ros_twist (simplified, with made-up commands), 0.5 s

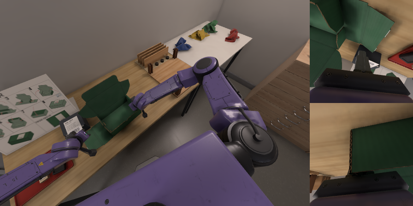R 547 -81 26, 54 16 -82, -32 95 -3, 13. L 443 229 94, 60 0 -80, -30 93 -23, 0. Base. Camera 112 -31 694, 48 -24 -84, -45 -89 0

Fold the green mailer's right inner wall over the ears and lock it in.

right_twist: {linear: {x: 0.027, y: -0.074, z: -0.001}, angular: {x: 0.00, y: 0.00, z: 0.00}}
right_gripper: {position: 0.004}
left_twist: {linear: {x: -0.004, y: 0.014, z: -0.039}, angular: {x: -0.04, y: -0.01, z: 0.00}}
left_gripper: {position: 0.000}
cmd_vel: {linear: {x: 0.000, y: 0.000}, angular: {z: 0.000}}
